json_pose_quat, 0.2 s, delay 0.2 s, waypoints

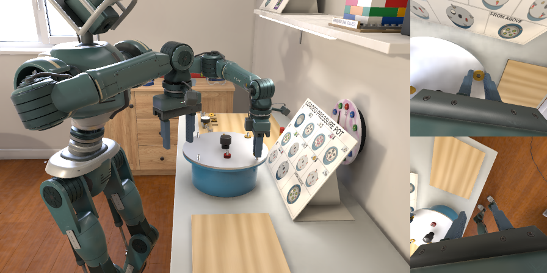R 444 -202 294, 0 0 -100, -51 -86 0, 58. L 585 90 162, 0 1 -100, 39 -92 -1, 25. Base. Camera 787 -902 635, -33 86 -39, 93 37 1
{"right": {"position": [0.444, -0.202, 0.294], "rotation": [0.001, -0.965, 0.263, 0.002], "gripper": 0.058}, "left": {"position": [0.585, 0.090, 0.162], "rotation": [0.004, -0.980, -0.201, -0.002], "gripper": 0.025}, "base": [0.000, 0.000, 0.000]}

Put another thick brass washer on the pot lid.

{"right": {"position": [0.444, -0.203, 0.295]}, "left": {"position": [0.584, 0.090, 0.145], "gripper": 0.000}}
